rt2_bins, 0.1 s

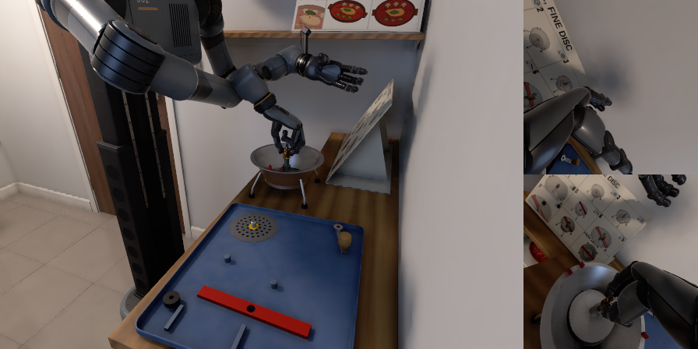R 441 101 130, -1 0 -100, 91 41 -1, 14, tips 17 31 123, 25 62 124, 6 62 124, -14 43 57. L 552 179 354, 58 -79 17, -77 -48 42, 96, tips 17 13 122, 29 -106 123, 6 -107 125, -18 -107 121. Base. Camera 810 -637 467, -47 76 -45, 85 52 -1

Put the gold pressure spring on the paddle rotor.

0 128 128 122 128 128 128 254 128 128 128 128 127 128 128 128 128 128 128 128 128 128 128 128 128 128 0 128 128 128 128 128 128 128 128 128 128 128 128 128 128 128
